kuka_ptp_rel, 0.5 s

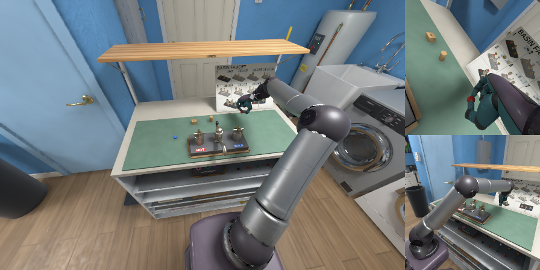R joints 47 45 39 64 3 54 -54, 659 -184 86, 0 0 -100, 87 49 0, 5, tips 18 32 107, 18 59 108, 7 45 63, -10 42 57, -22 41 52. Torso joints 553. Base. Head -7 46. Camera 23 142 580, 69 -9 -72, -13 -99 0

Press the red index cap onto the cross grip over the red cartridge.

PTP_REL {A1 1.24, A2 -16.47, A3 3.39, A4 17.72, A5 5.03, A6 -5.88, A7 8.03}
GRIP(0.0)
SET_thumb({thumb_x 0.9, thumb_y 6.5, thumb_z -4.0})
SET_index({index_x 1.0, index_y -4.3, index_z -3.3})
SET_ring({ring_x 0.2, ring_y 1.9, ring_z -1.0})
